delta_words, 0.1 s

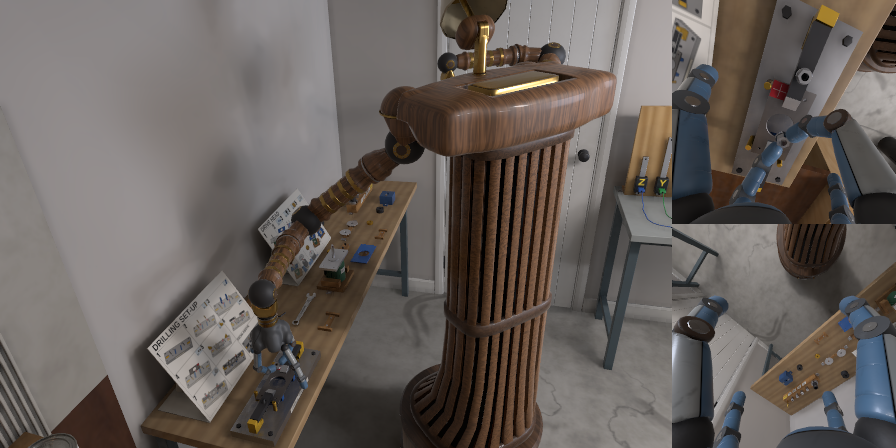R 423 663 2076, 0 100 0, -94 0 33, 195, tips 0 -110 179, 109 0 179, 0 109 179, -109 0 179. L -276 1092 1169, 1 100 1, 69 -2 72, 15, tips 0 17 163, 121 0 174, 0 -18 164, -122 0 174. Base. Camera 1195, -4 46 89, 100 8 0

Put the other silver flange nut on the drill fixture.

R right 0 tipaway 0 L left 19 down 7 near 50 cw 1 tipleft 1 close 15t500496497i500500500m501507496r500500500 B500500500
